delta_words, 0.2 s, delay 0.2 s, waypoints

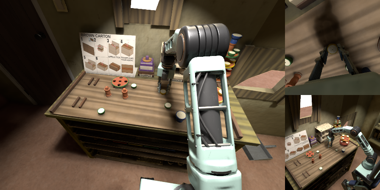R 137 555 599, 0 100 0, 95 0 -32, 39. Base. Head 8 45. Camera 605, 0 71 71, 100 0 0

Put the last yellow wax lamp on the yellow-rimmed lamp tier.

R left 1 up 30 near 8 close 11 B500500500 E503505
